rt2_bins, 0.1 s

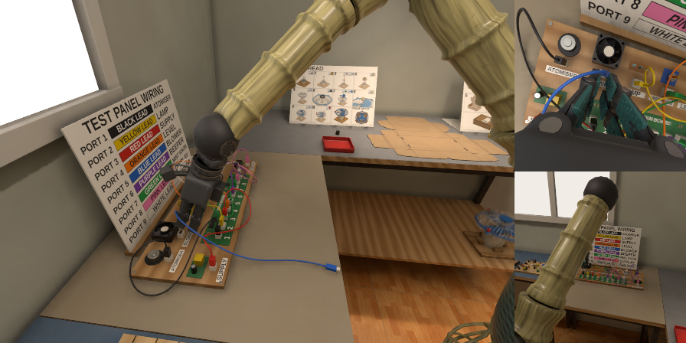R 834 -119 55, 36 2 -93, 5 -100 0, 11. Camera 600 305 462, 15 -85 -51, -98 -17 0

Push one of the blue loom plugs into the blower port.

0 128 128 128 128 128 128 255
